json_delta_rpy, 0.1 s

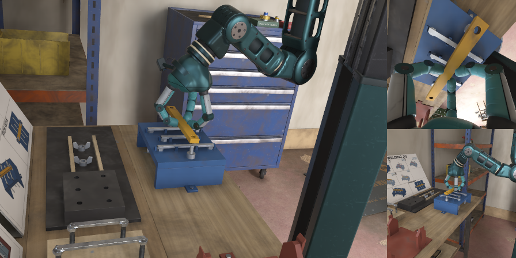R 298 186 96, -1 0 -100, -90 -44 0, 21, tips 0 -24 136, 14 8 134, -14 8 134. Base. Camera 213 987 442, 7 -91 -40, -98 -14 13

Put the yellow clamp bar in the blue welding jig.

{"arm": {"position": {"x": -0.1, "y": -0.1, "z": -2.9}, "grip": 0.04}}
